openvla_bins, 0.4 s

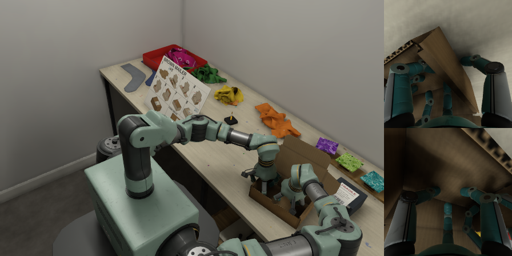R 388 284 1191, 5 51 86, -72 -57 39, 41, tips 0 -26 146, 25 23 148, -23 13 146. L 304 253 1236, 10 79 61, -71 -37 59, 45, tips 0 36 143, 20 -17 132, -24 -15 132. Base. Camera 984, 3 -77 -63

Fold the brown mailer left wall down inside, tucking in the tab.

128 128 128 128 128 128 94 128 128 128 128 128 128 128 128 128 128 128 128 128 128 128 92 128 127 126 124 133 129 130 130 129 128 128 128
